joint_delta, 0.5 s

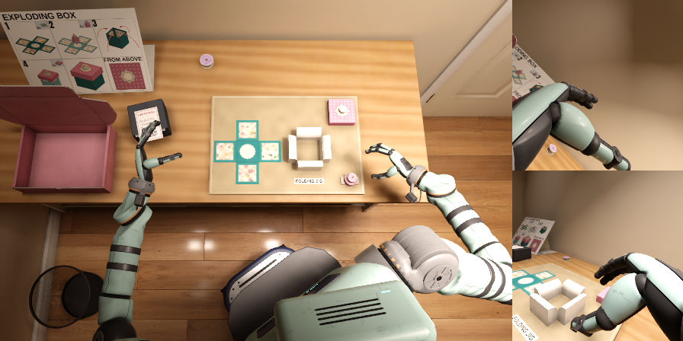R joints -47 40 15 104 -48 33 111, 222 -445 956, 49 53 -69, 87 -35 35, 62, tips 13 2 104, 18 77 105, 3 76 105. L joints 40 34 -47 82 7 19 126, 552 18 1168, 0 -99 15, -99 -1 -11, 81, tips 13 10 103, 18 -89 104, 3 -89 105. Torso joints 404. Base. Camera 149 46 2114, 21 -16 -96, -59 -81 1

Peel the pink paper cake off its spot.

R507662382551420334581499t500500500i500500500m500499500 L500500500500500499501500 B500500500
